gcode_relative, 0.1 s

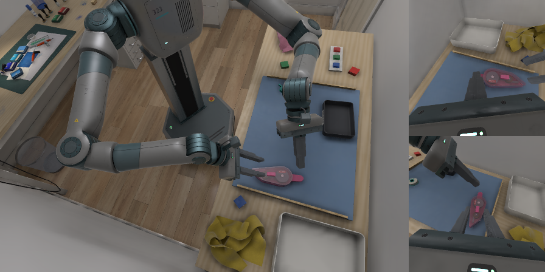R 716 -93 120, 44 57 -70, 78 -62 -2, 42. L 789 26 101, 59 -31 -74, -47 -88 0, 0. Base. Camera 852 -301 854, -43 16 -89, 59 80 -14

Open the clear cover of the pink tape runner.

T1 G91 G1 X1.5 Y1.0 Z-0.6
T2 G91 G1 X0.0 Y0.4 Z0.0
